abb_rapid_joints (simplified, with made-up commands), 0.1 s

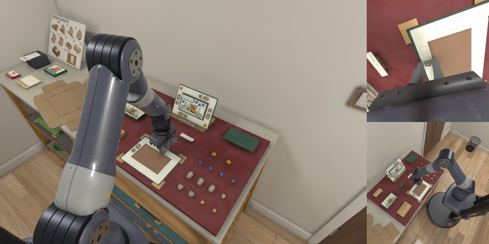R joints -18 52 91 -1 36 109, 485 134 36, 0 -1 -100, -100 1 0, 22. Torso joints 545. Base. Camera 61 -285 764, 58 43 -69, 59 -81 -1
MoveAbsJ [-17.6,52.0,91.5,-0.5,36.5,108.6], v10, fine, tool0;
g_MoveTo 22.1;
Set_torso [545.4];
Set_base [0.0,0.0,0.0];

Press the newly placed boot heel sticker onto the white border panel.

MoveAbsJ [-17.6,51.6,91.6,-0.5,36.8,108.6], v20, fine, tool0;
g_MoveTo 32.1;
Set_base [0.0,0.2,0.0];
